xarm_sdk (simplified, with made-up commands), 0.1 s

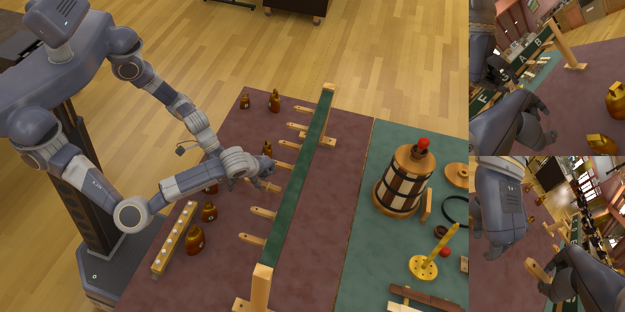R 622 52 259, 31 0 -95, 0 100 0, 6, tips 16 32 124, 15 61 126, 7 44 65, -10 42 58, -21 41 53. L 495 52 183, 14 -6 -99, -90 42 -16, 18, tips 15 -24 124, 15 -70 125, 6 -43 74, -10 -41 67, -21 -39 60. Base. Camera 815 -703 1256, -24 62 -75, 93 36 0
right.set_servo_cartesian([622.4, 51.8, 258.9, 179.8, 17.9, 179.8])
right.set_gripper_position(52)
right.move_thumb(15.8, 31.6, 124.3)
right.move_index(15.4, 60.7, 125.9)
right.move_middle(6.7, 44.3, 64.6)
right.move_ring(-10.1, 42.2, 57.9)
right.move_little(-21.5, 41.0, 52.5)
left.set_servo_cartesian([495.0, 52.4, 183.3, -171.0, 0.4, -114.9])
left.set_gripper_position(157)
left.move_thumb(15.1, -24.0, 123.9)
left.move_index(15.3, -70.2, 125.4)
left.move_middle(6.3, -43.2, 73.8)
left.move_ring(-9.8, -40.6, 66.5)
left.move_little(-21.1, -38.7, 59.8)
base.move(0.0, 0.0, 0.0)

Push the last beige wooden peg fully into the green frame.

right.set_servo_cartesian([622.5, 51.8, 258.9, 179.8, 17.9, 179.7])
right.set_gripper_position(0)
right.move_thumb(16.3, 36.9, 123.2)
right.move_index(16.0, 54.9, 124.4)
right.move_middle(6.7, 44.3, 66.4)
right.move_ring(-10.1, 41.7, 59.0)
right.move_little(-20.8, 40.6, 53.5)
left.set_servo_cartesian([494.1, 42.6, 175.0, -171.2, 0.0, -112.8])
left.set_gripper_position(161)
left.move_thumb(15.2, -24.4, 123.9)
left.move_index(15.2, -70.0, 125.3)
left.move_middle(6.2, -43.2, 73.7)
left.move_ring(-9.9, -40.6, 65.9)
left.move_little(-20.8, -38.6, 59.9)
base.move(0.1, 0.0, 0.0)
